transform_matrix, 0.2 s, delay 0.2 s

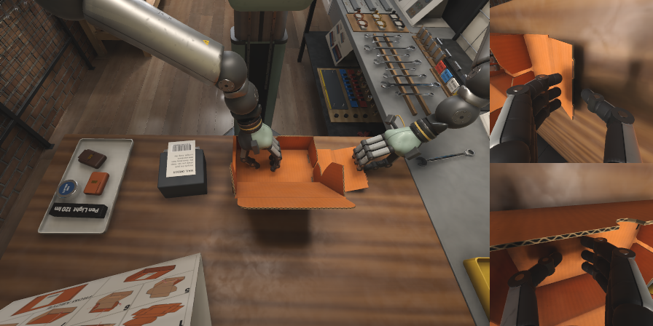R 474 -31 27, 19 29 -94, -2 96 29, 28, tips 0 -23 144, 23 23 147, 0 23 147, -23 23 147. L 496 264 39, 8 -57 -82, 13 82 -56, 30, tips 0 24 145, 23 -23 146, 0 -23 146, -23 -23 146. Base. Camera 823 -118 612, -52 4 -86, 6 100 2
right matrix: -0.981 -0.020 0.192 0.474 0.036 0.958 0.286 -0.031 -0.189 0.288 -0.939 0.027; gripper: 0.028; thumb: 0.000 -0.023 0.144; index: 0.023 0.023 0.147; middle: 0.000 0.023 0.147; ring: -0.023 0.023 0.147
left matrix: -0.989 0.126 0.080 0.496 0.058 0.820 -0.570 0.264 -0.137 -0.559 -0.818 0.039; gripper: 0.030; thumb: 0.000 0.024 0.145; index: 0.023 -0.023 0.146; middle: 0.000 -0.023 0.146; ring: -0.023 -0.023 0.146
base: 0.000 0.000 0.000

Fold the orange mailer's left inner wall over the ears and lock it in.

right matrix: -0.982 -0.021 0.187 0.473 0.037 0.954 0.299 -0.031 -0.184 0.300 -0.936 0.016; gripper: 0.042; thumb: 0.000 -0.037 0.148; middle: 0.000 0.023 0.146
left matrix: -0.989 0.125 0.079 0.499 0.058 0.820 -0.570 0.263 -0.135 -0.559 -0.818 0.037; thumb: 0.000 0.025 0.145
